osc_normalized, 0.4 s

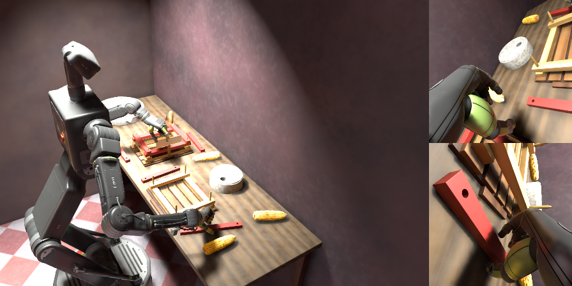R 389 -446 18, 56 -21 -80, 36 93 0, 30, tips 15 16 124, 15 78 126, 7 43 74, -10 40 66, -22 39 60. L 416 85 166, 20 -19 -96, -64 71 -27, 30, tips 15 -16 125, 15 -78 125, 6 -44 74, -10 -40 66, -21 -39 60. Base. Camera -263 -1386 1175, 48 70 -53, 84 -54 5

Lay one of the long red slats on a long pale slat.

[0.000, 0.000, 0.000, 0.000, 0.000, 0.000, 0.56, -0.001, 0.036, 0.000, 0.000, -0.029, 0.000, 0.000, 0.000, 0.000, 0.000, 0.000, 0.000, 0.000, 0.000, 0.000, 0.000, 0.000, 0.000, 0.000, 0.000, 0.000, 0.37, 0.000, 0.000, 0.000, 0.000, 0.000, 0.000, 0.000, 0.000, 0.000, 0.000, 0.000, 0.000, 0.000, 0.000, 0.000, 0.000, 0.000, 0.000]
